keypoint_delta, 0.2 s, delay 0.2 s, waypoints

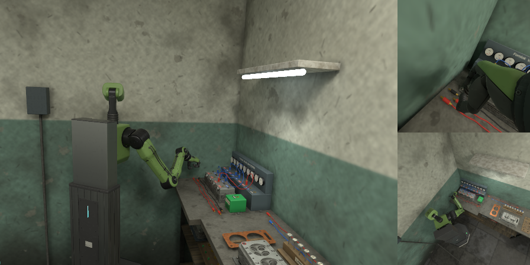R -8 607 1942, 7 94 32, 87 -21 44, 14, tips 17 27 106, 17 68 108, 6 43 74, -10 40 66. Base. Camera 1513, 1 16 99, 100 -5 0

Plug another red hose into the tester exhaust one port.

R520567488462486529478497515t499500501i500500500m500501499r500500500 B500500500
